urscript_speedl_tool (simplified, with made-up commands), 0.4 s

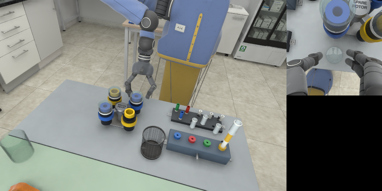R 31 594 720, -6 95 -30, -98 0 18, 70, tips 0 -46 176, 15 46 178, -15 46 178. Base. Camera 1549, 6 64 76, 100 -9 0

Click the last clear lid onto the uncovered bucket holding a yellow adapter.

speedl(in_tool([-0.021, -0.001, 0.070, 0.00, 0.00, 0.00]), a=5)
rq_move(160)
set_thumb([0.000, 0.014, 0.000])
set_index([0.000, -0.016, 0.000])
set_middle([0.000, -0.016, 0.000])
set_base([0.000, 0.000, 0.000])
